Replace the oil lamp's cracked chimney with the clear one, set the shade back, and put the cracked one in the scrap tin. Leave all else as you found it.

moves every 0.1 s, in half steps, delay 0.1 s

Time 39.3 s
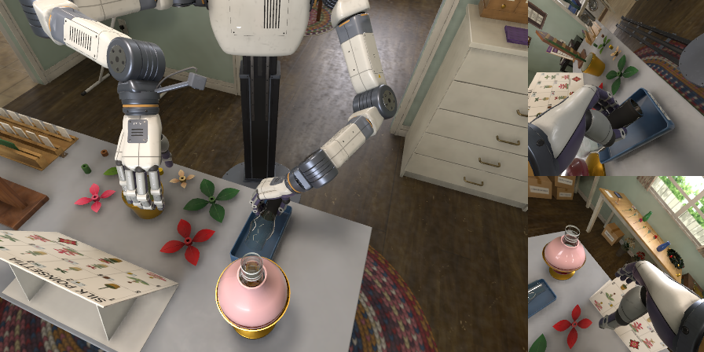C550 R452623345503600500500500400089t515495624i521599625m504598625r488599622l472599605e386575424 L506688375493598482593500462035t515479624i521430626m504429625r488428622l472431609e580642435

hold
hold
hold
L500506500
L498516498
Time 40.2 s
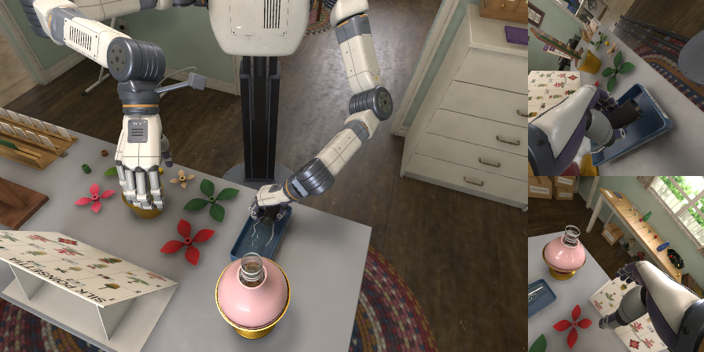C550 R452623345503600500500500400089t515495624i521599625m504598625r488599622l472599605e386575424 L506696374493598482593500462035t515479624i521430626m504429625r487428622l473431609e578644435

L500536500
L500526500
L500514500
L500506500
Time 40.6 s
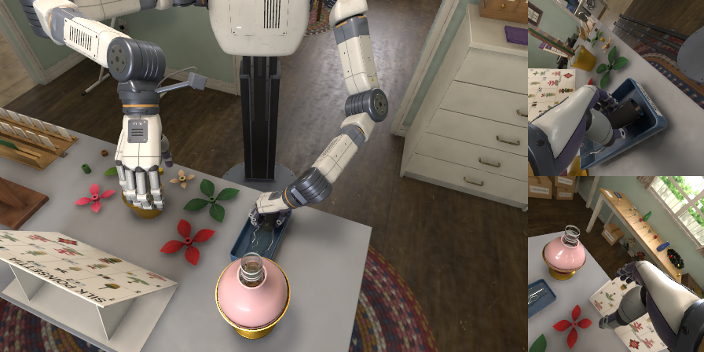C550 R452623345503600500500500400089t515495624i521599625m504598625r488599622l472599605e386575424 L506703374493598482593500462035t515479624i521430626m504429625r487428622l473431609e576645436

hold
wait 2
Lt500484497i500508498m500504499r500502500
Lt501500500i500501500m500501500r500501500l500500501
Lt500502500i500498500m500498500r500498500l500498500
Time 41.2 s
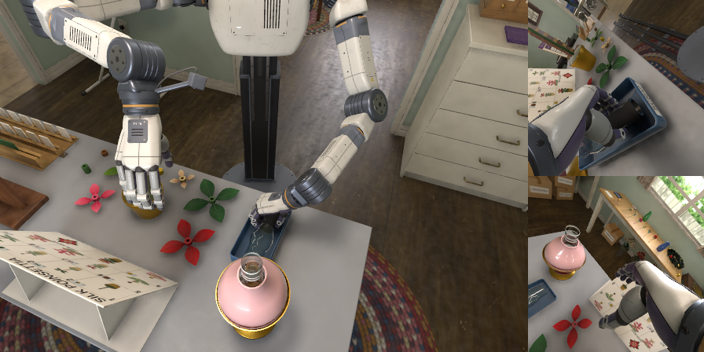C550 R452623345503600500500500400089t515495624i521599625m504598625r488599622l472599605e386575424 L506704374493598482593500462036t515480624i521429625m504429625r487428622l473431609e575646436

L500500500t500503500i500496500m500496500r500496500l500495500
Lt499504500i500493500m500493500r500494500l500490500
Li500495500m500495500r500495500l500491500
Lt500501500m500498500r501498500
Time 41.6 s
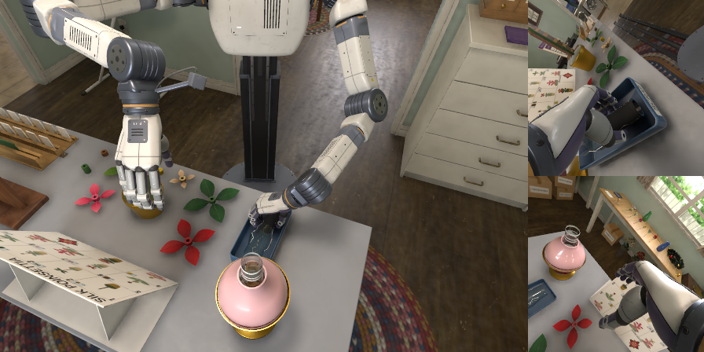C550 R452623346503600500500500400089t515495624i521599625m504598625r488599622l472599605e386575424 L506704374493598482593500462046t515484625i521424626m504424625r487423622l473424609e575646436

hold
L500496502t500499500i500501500
L500488502t500499500r500501500
L500472500t500501500i500498500m500498500r500499500l500498500
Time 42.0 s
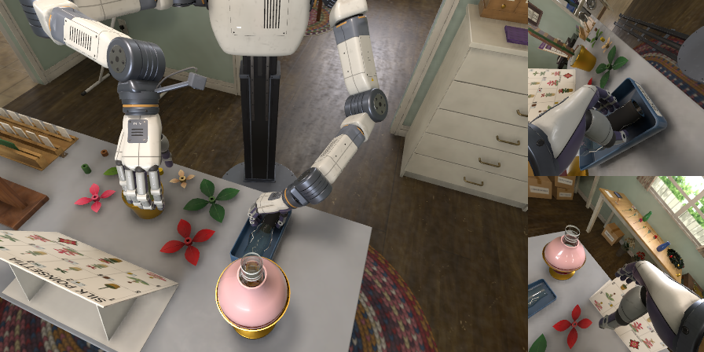C550 R452623345503600500500500400089t515495624i521599625m504598625r488599622l472599605e386575424 L506703375493598482593500462047t515484625i521423626m504423625r488422622l473420609e576646437

L500454498i500498500
L506438498t500511500i500489500m500489500r500489500l500489500e525480490
L514424499t500515500i500485500m500485500r500485500l500487498
L528416500
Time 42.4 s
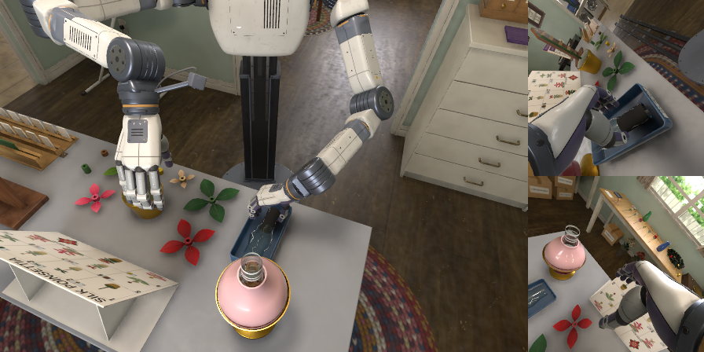C550 R452623346503600500500500400089t515495624i521599625m504598625r488599622l472599605e386575424 L506692374493598482593500462060t515490625i521416626m504416626r488415622l472412609e579643435

L546414499l500496498
L566420498
L582434497
L584452497
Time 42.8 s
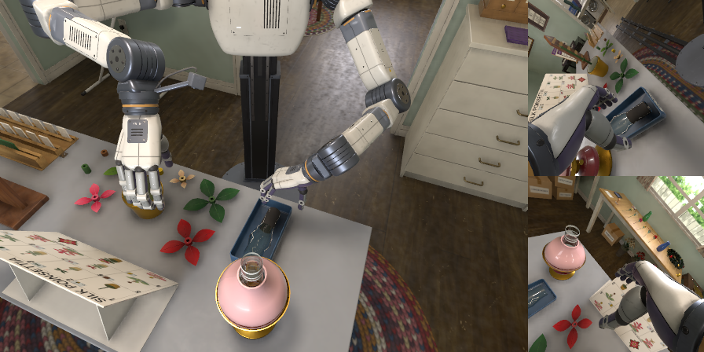C550 R452623346503600500500500400089t515495624i521599625m504598625r488599622l472599605e386575424 L518674374493598482593500462078t515500624i521406626m504407625r488406622l473409608e588637435

L576468499
L556480500
L530490500
L512496499
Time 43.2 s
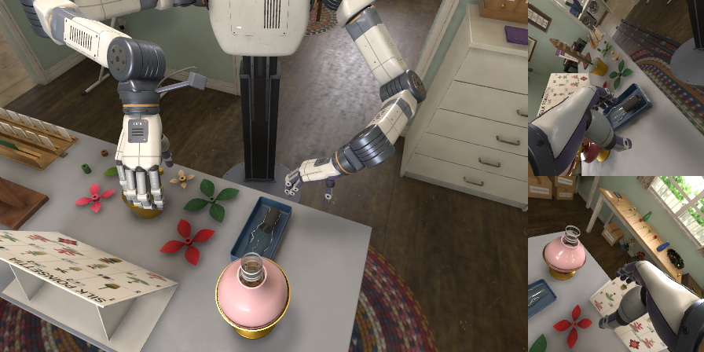C550 R452623346503600500500500400089t515495624i521599625m504598625r488599622l472599605e386575424 L532668374492598482593500462078t515500624i521406626m504407625r488406622l473409608e598633438

hold
hold
hold
hold
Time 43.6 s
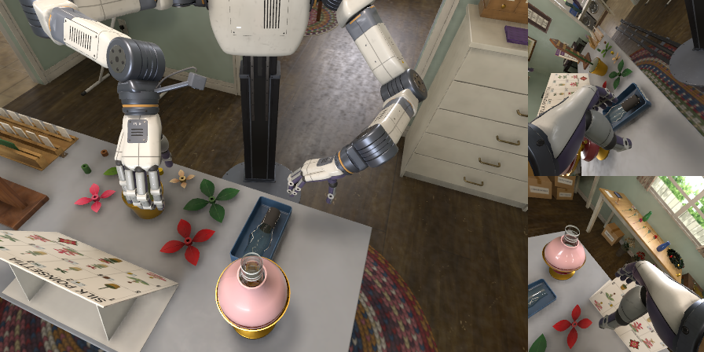C550 R452623346503600500500500400089t515495624i521599625m504598625r488599622l472599605e386575424 L533667374493598482593500462078t515500624i521406626m504407625r488406622l473409608e599632438

hold
hold
hold
hold
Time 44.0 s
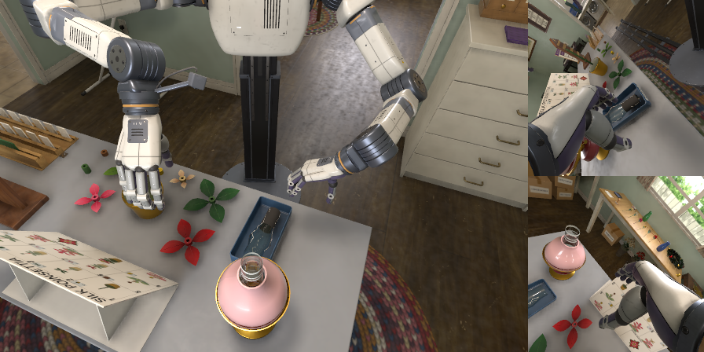C550 R452623346503600500500500400089t515495624i521599625m504598625r488599622l472599605e386575424 L533667374493598482593500462078t515500624i521406626m504407625r488406622l473409608e599632438

hold
hold
hold
hold
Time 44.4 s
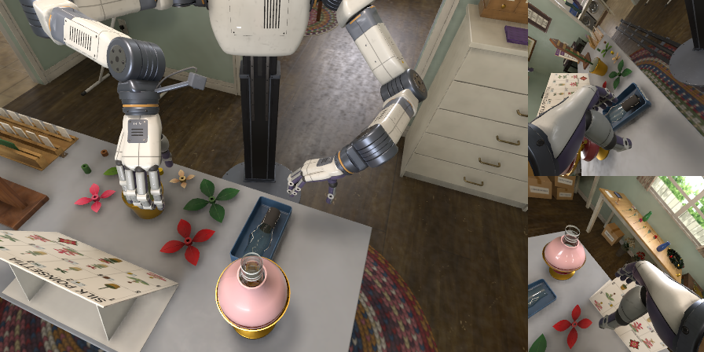C550 R452623346503600500500500400089t515495624i521599625m504598625r488599622l472599605e386575424 L533667374493598482593500462078t515500624i521406626m504407625r488406622l473409608e599632438

done
